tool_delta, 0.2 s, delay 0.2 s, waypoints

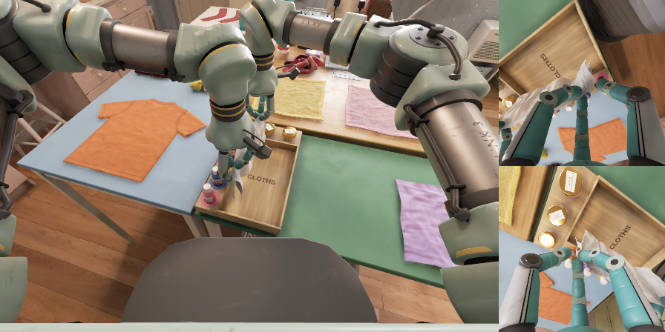R 26 392 492, 1 100 3, -30 3 -95, 13, tips 0 -26 147, 10 0 145, -5 -5 146. L -36 386 307, 0 100 0, -30 0 -95, 18, tips 0 34 147, 8 -4 146, -8 -4 146. Base. Head 0 52. Camera 554, 0 79 62, 100 0 0

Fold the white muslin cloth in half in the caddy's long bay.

R480502525501501500503t500500500i485498492m518497490 L471502513502500500485i496502498m504501498 B500500499
